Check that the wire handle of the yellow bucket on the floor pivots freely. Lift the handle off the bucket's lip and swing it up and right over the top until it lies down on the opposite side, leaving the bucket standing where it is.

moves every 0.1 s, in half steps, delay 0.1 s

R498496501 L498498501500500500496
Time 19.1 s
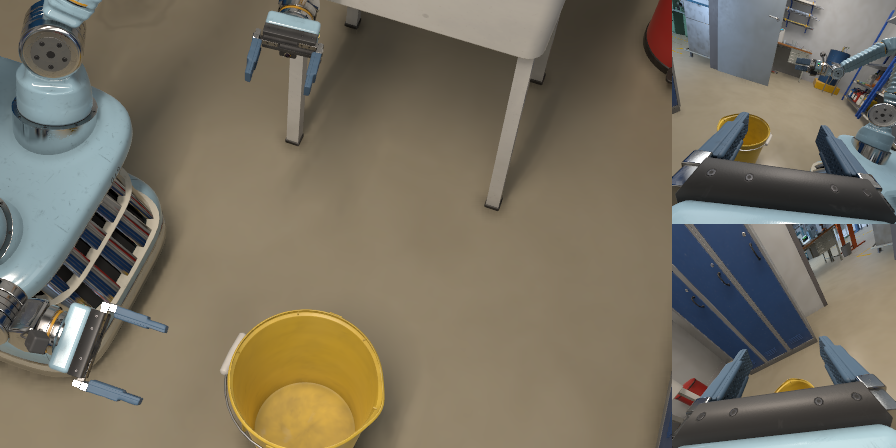C558 R443823388595513472469539413094e335764436 L482834526480511403402490519094e428781587

L497510490502502495500
L496528473504506485490
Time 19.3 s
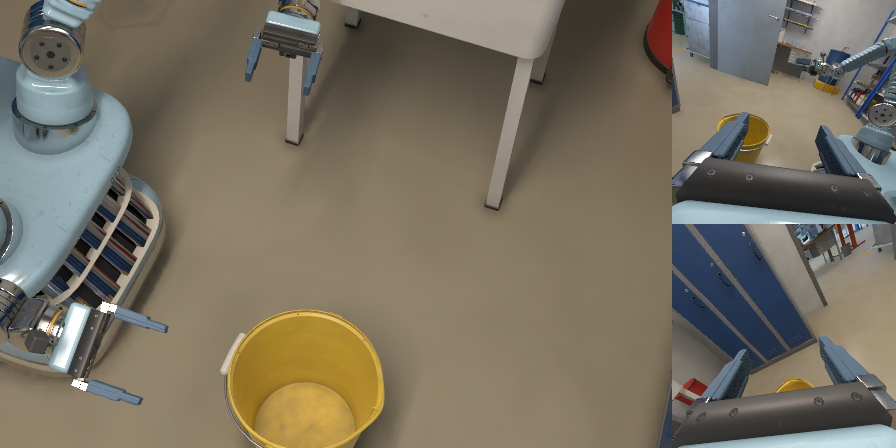C558 R443823388595513472469539413094e335764436 L482834526480511403402490519090e428781587

L494554450508510474500
L491578431509514463493
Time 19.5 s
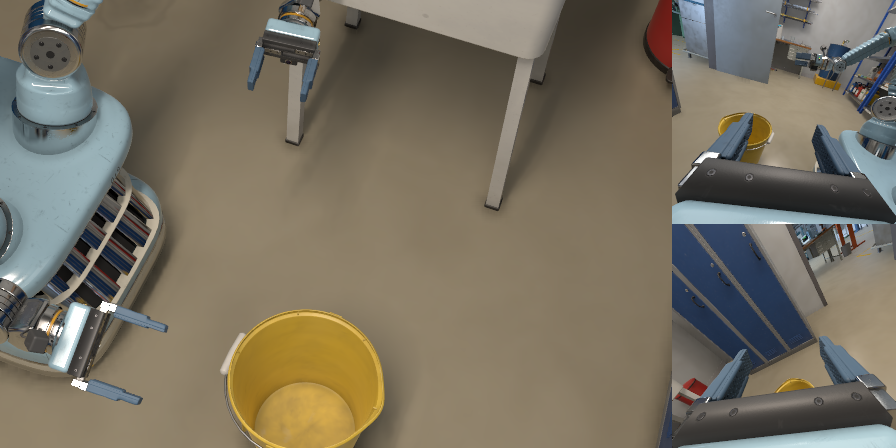C558 R443823388595513472469539413094e335764436 L481838522478514403402496521083e429782587

L490594420510516457500
L491598418511516455493
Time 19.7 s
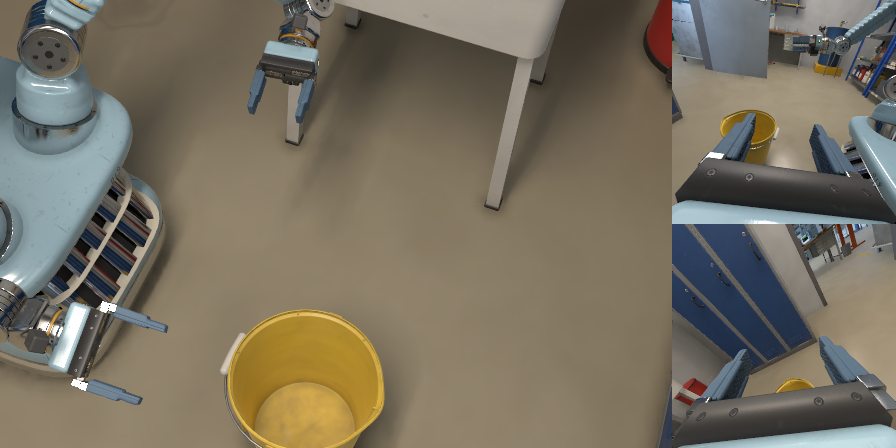C558 R443823388595513472469539413094e335764436 L480847515476520405404509526076e433784584

L491598418511516455500
L491600418513518454493
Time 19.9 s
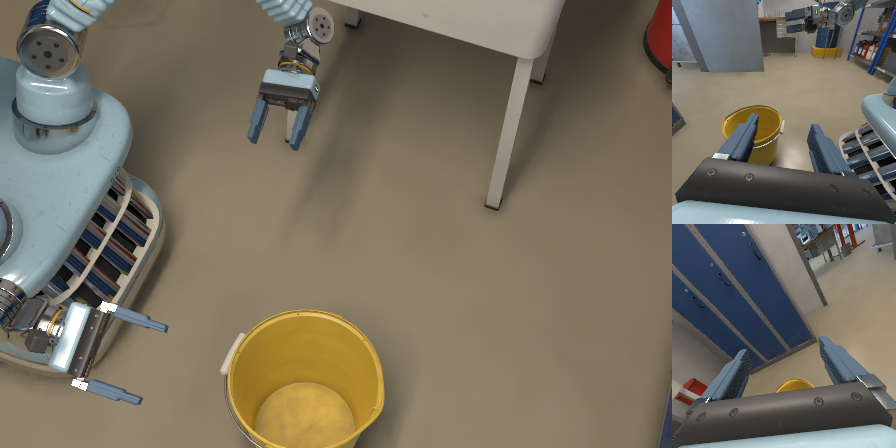C558 R443823388595513472469539413094e335764436 L479857507474527407408522532069e437787581

L493600417513518454500
L493596417513516454496
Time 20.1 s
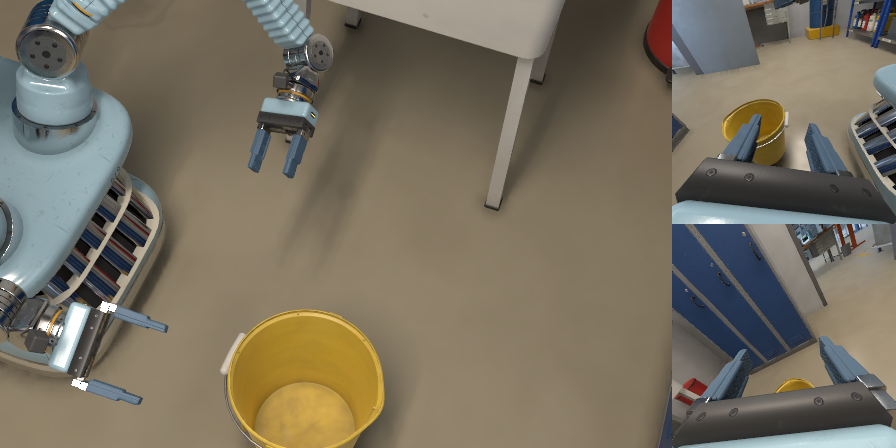C558 R443823388595513472469539413094e335764436 L479867498473534410415535539062e442790577

R500498500 L495598416513516454500
L495596416513516454500
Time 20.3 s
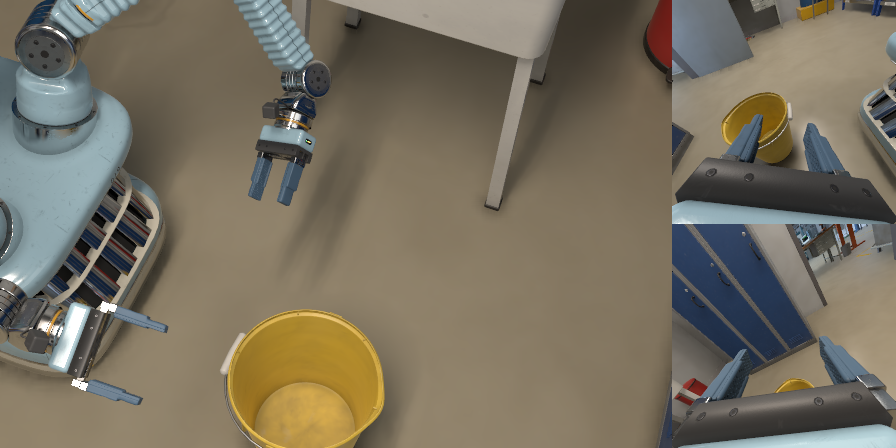C558 R443823388595513472469539413094e335764436 L478877490473542413424546546058e446794572

L498596417510516453500
L498596417510516453500
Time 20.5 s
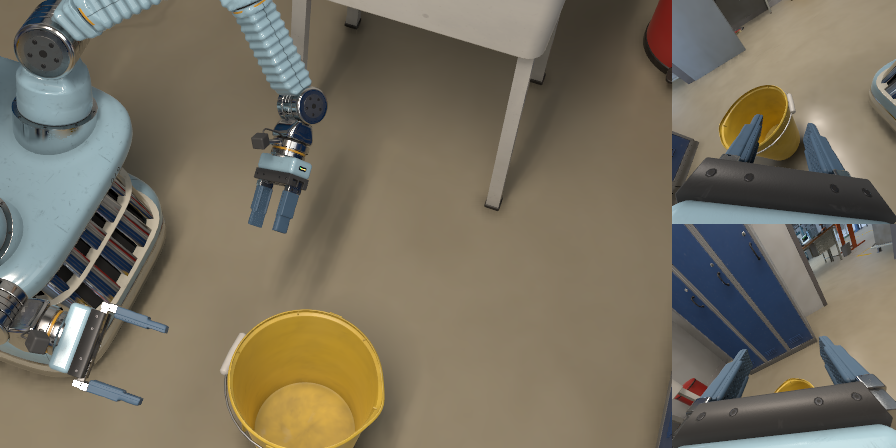C558 R444823388595513472469539413094e335764436 L477887481475549417435555552058e449798567

L499590420510514457500
L499576429510512462500
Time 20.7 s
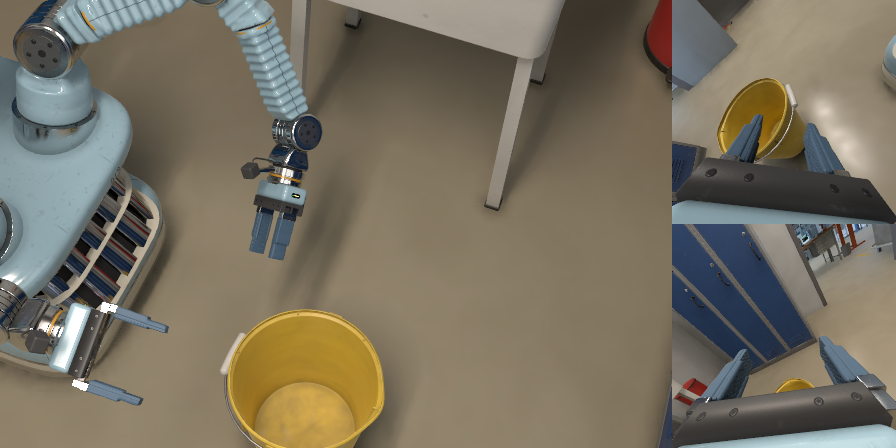C558 R443823388595513472469539413094e335764436 L477897473478555420448563557058e453803561

R498496501 L503556445509508469500
L501538462507506477500
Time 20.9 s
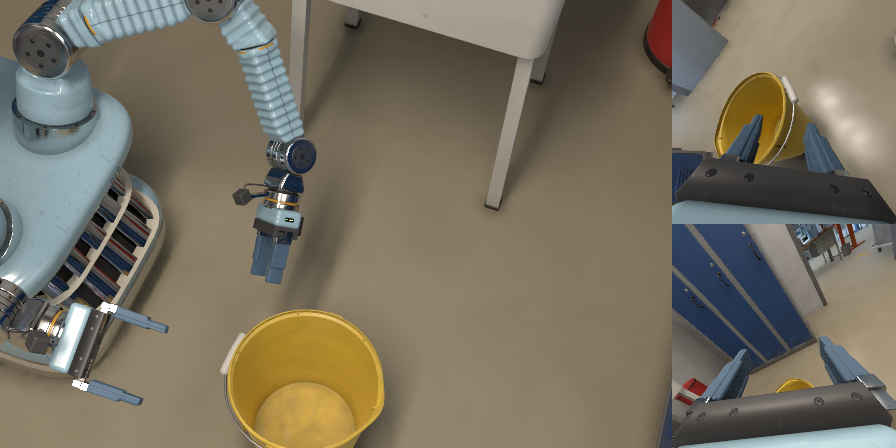C558 R444823388595513472469539413094e335764436 L477905466482560422458567561058e455808556

L502520477
L500508491502500495500
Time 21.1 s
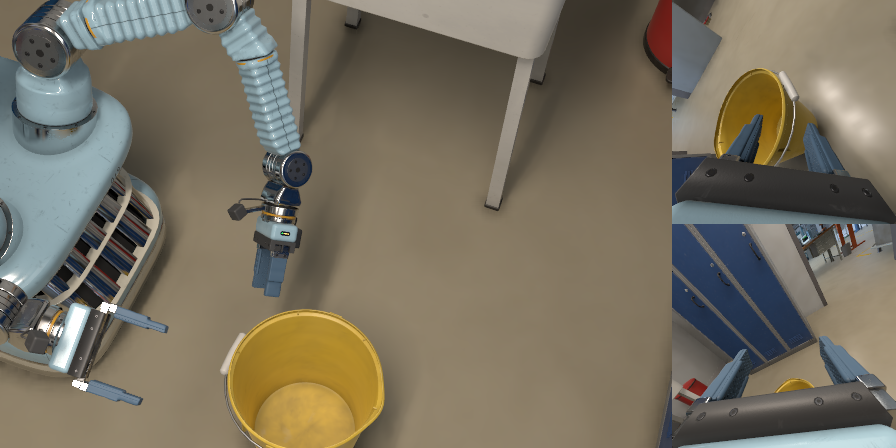C558 R443823388595513472469539413094e335764436 L477908463485563424464569563058e456811553

hold
hold
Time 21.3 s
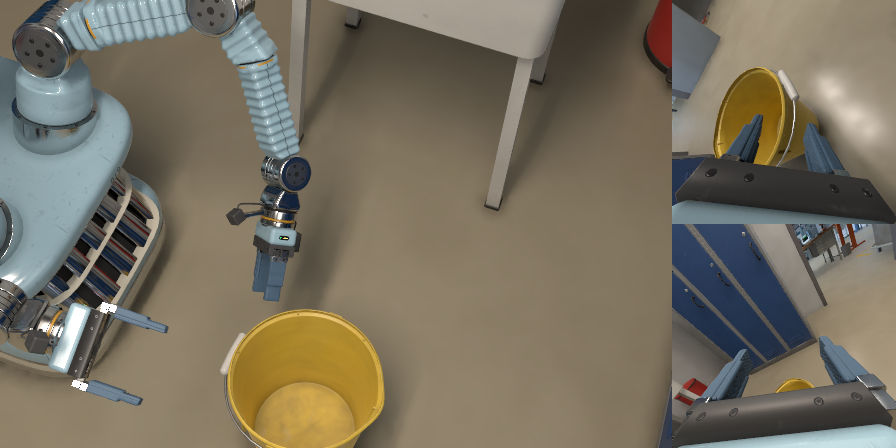C558 R443823388595513472469539413094e335764436 L477909462485563424465569564058e457812552

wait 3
L500494500
L501494502
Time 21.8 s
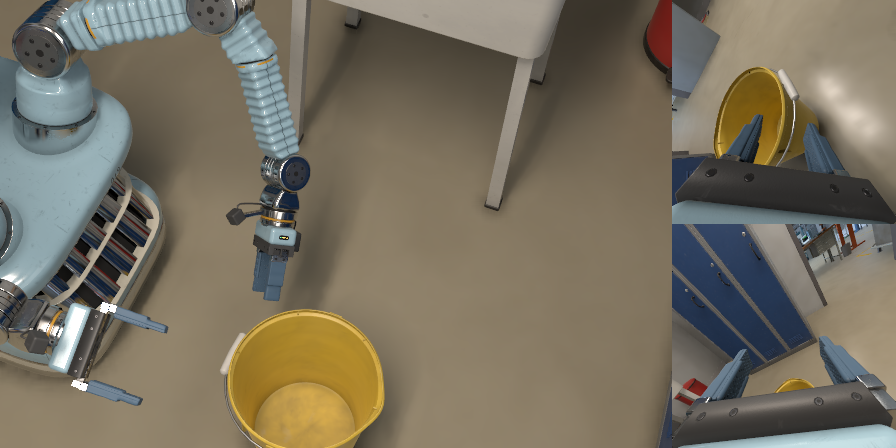C558 R443823388595513472469539413094e335764436 L477909462486563424465569564058e457812552

hold
hold
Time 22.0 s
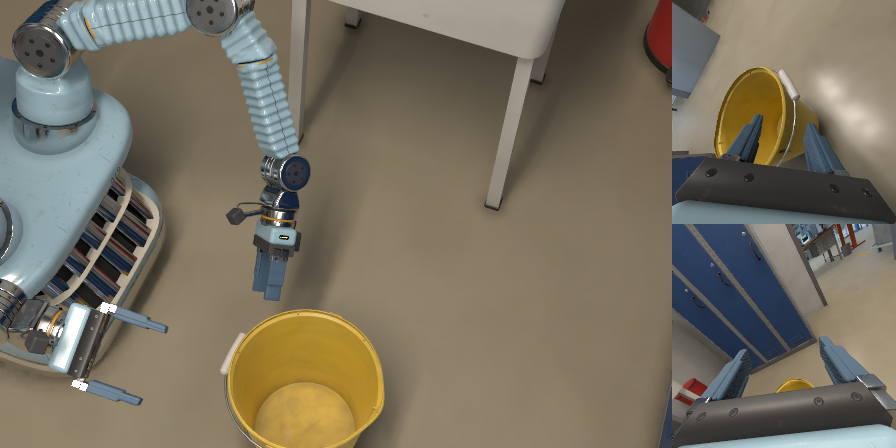C558 R443823388595513472469539413094e335764436 L477909462486563424465569564058e456811552

hold
L500510487
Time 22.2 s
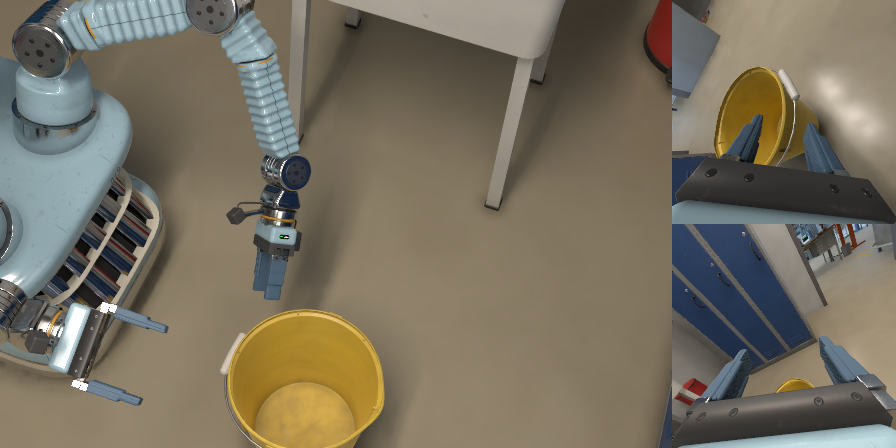C558 R443823388595513472469539413094e335764436 L477909462486563424465568564058e456811552

L502524472
L501536460
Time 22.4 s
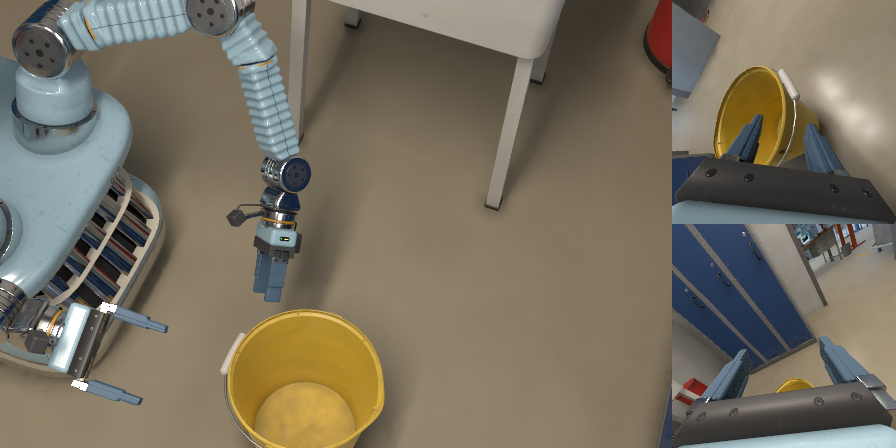C558 R443823388595513472469539413094e335764436 L477910461486563424465568564058e457812551

L501536457497498499500
L501534460
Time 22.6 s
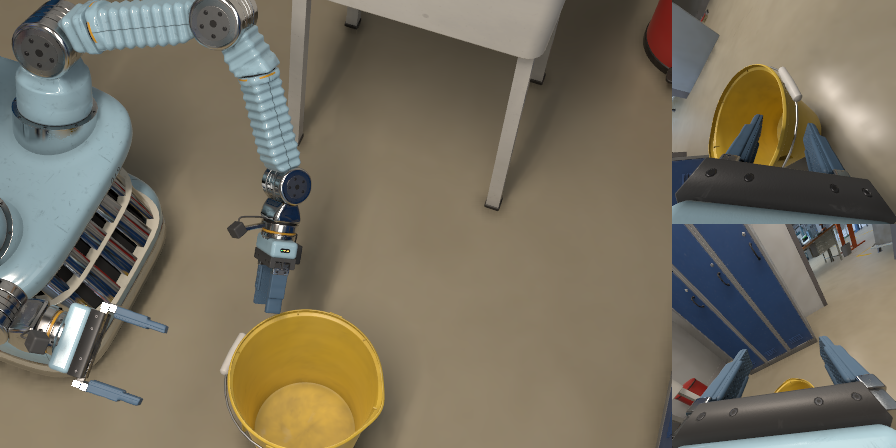C558 R443823388595513472469539413094e335764436 L477914457485563424465568564058e458816548

L502526468
L500516478
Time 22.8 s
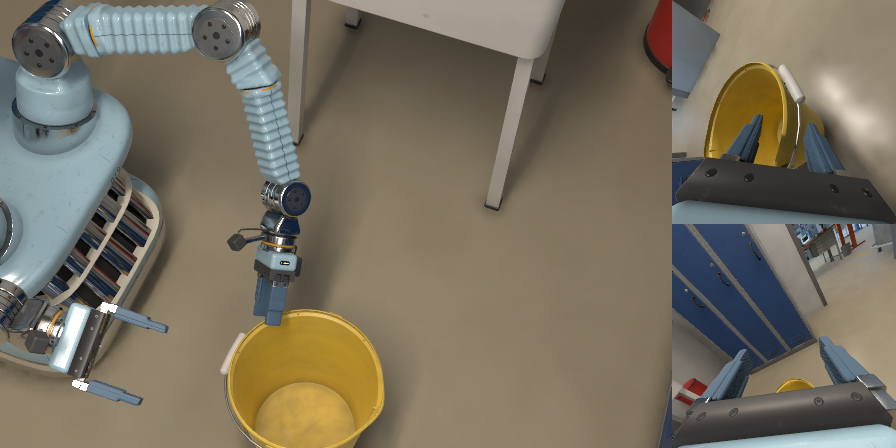C558 R443823388595513472469539413094e335764436 L478918453486563423464569563058e459821545

L499510485
hold
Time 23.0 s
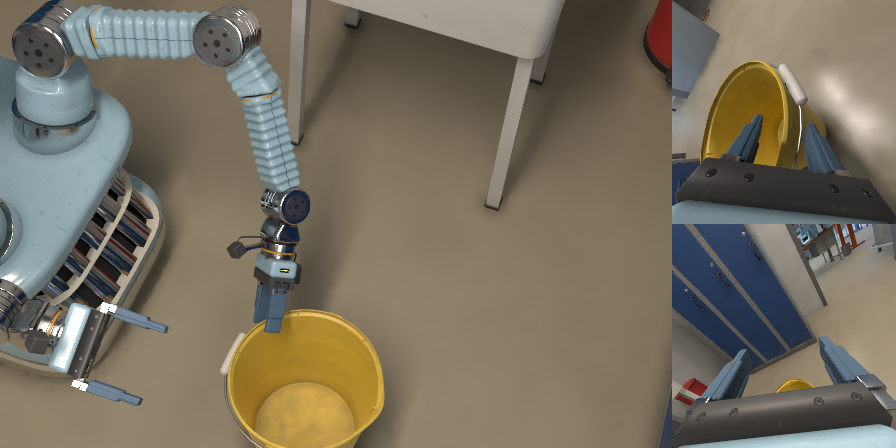C558 R443823388595513472469539413094e335764436 L478920450486563423464569563058e459823543

hold
hold
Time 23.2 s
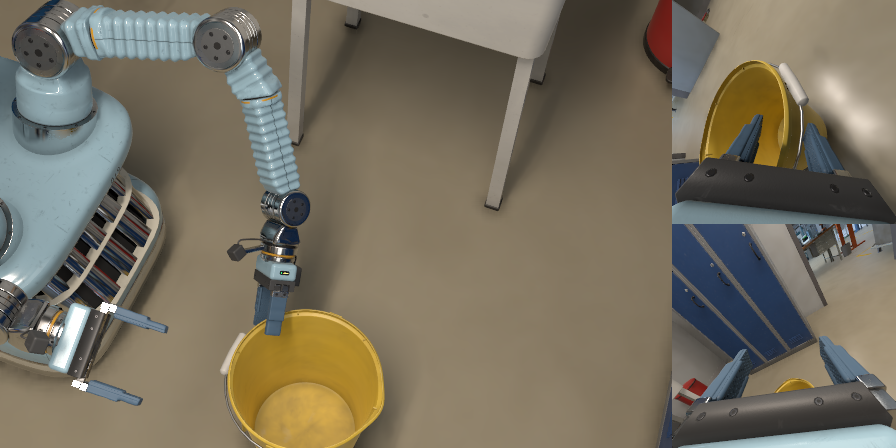C558 R443823388595513472469539413094e335764436 L478920450486563423464569563058e459824543

L498492501502500499500
L498484501503498501500
L500472500498498505500
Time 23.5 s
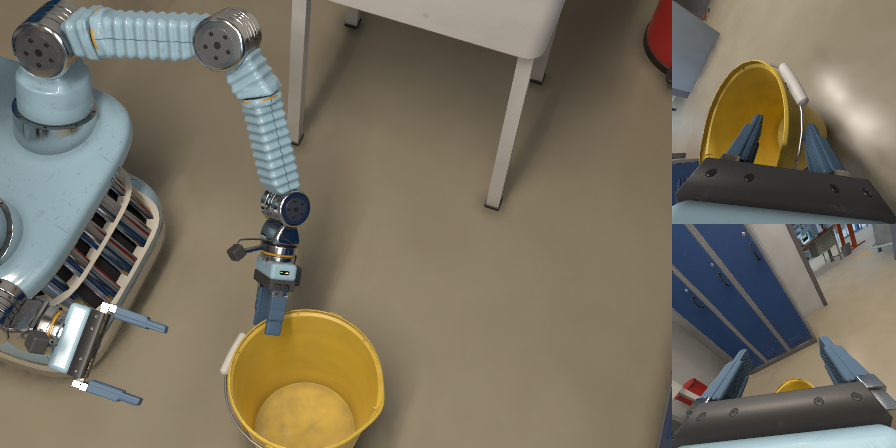C558 R443823388595513472469539413094e335764436 L477920450486563423464569563058e459824543

L503462501493498512500
L505452502488496517500
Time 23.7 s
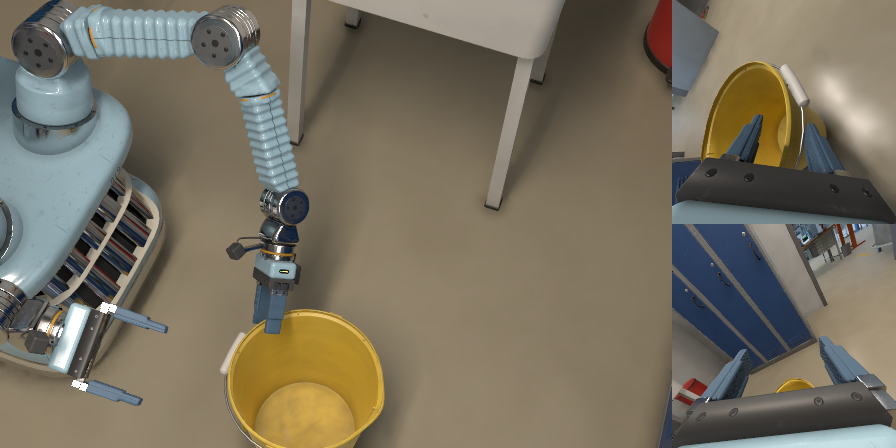C558 R443823388595513472469539413094e335764436 L477918450486563424463568563058e459822542

L508448503487494520500
L513444500488492521500
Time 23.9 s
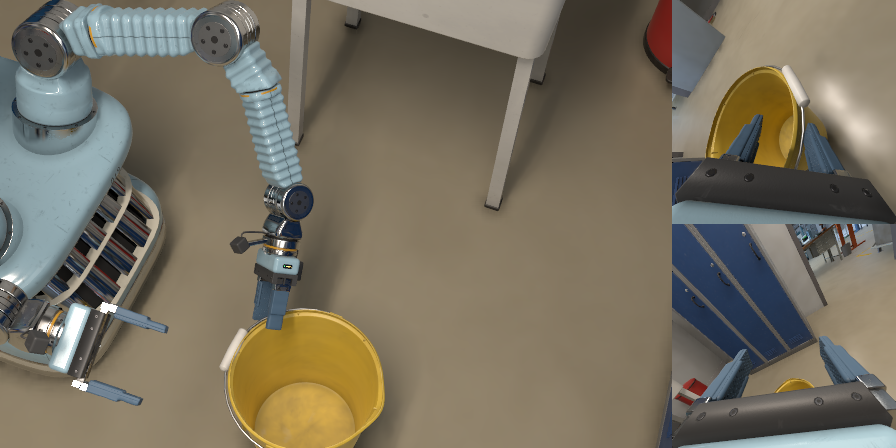C558 R443823388595513472469539413094e335764436 L478914450484559421458568560058e459820544

L521444497487490524500
L524448495488488526500
